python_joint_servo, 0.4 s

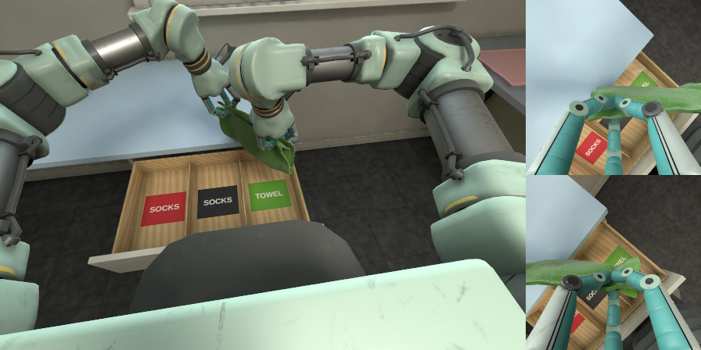R joints 92 22 -88 118 126 -133 -47, 466 -97 972, 29 -20 -93, -95 -19 -26, 6, tips 0 -11 145, 9 0 143, -11 7 146. L joints 91 20 -86 80 -114 87 -75, 603 16 972, 16 -31 -94, -35 -91 24, 3, tips 0 8 145, 6 0 143, -13 -6 146. Torso joints 345. Base. Head -8 56. Camera 97 -10 1367, 55 -8 -83, -14 -99 0
right.servo_j([1.610, 0.393, -1.530, 2.062, 2.193, -2.321, -0.827])
right.gripper.move(0.006)
right.move_thumb(0.000, -0.011, 0.145)
right.move_index(0.009, 0.000, 0.143)
right.move_middle(-0.011, 0.007, 0.146)
left.servo_j([1.585, 0.350, -1.505, 1.389, -1.998, 1.525, -1.312])
left.gripper.move(0.003)
left.move_thumb(0.000, 0.008, 0.145)
left.move_index(0.006, 0.000, 0.143)
left.move_middle(-0.013, -0.006, 0.146)
torso.move(0.345)
base.move(0.000, 0.000, 0.000)
head.move(-0.141, 0.978)

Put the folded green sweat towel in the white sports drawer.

right.servo_j([1.695, 0.443, -1.717, 2.303, 2.225, -2.167, -0.335])
right.gripper.move(0.003)
right.move_thumb(0.000, 0.004, 0.136)
right.move_index(-0.011, -0.007, 0.131)
right.move_middle(0.010, -0.006, 0.131)
left.servo_j([1.553, 0.150, -1.538, 1.300, -1.919, 1.526, -1.577])
left.gripper.move(0.008)
left.move_thumb(0.000, -0.007, 0.135)
left.move_index(-0.013, 0.007, 0.130)
left.move_middle(0.012, 0.007, 0.130)
torso.move(0.341)
head.move(-0.143, 0.978)
